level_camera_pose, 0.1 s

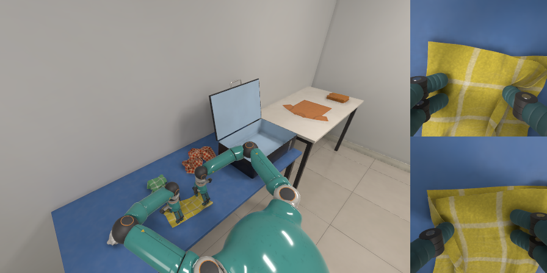R -44 992 790, -5 100 7, 68 9 -73, 57, tips 0 -34 146, 12 40 146, -12 41 145. L -188 992 675, -6 100 7, -67 -9 74, 55, tips 0 33 145, 12 -39 145, -12 -39 146. Base. Camera 1011, -1 56 83, 100 1 0
R489748447495600507568509427057t500500500i500500500m500500500 L453748419494600507433491574055t500500500i500500500m500500500 B500500500

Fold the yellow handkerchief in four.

R488748448494599508567510427071t500493500i500508500m500509501 L452748419494599508433490574071t500508500i500490500m500491500
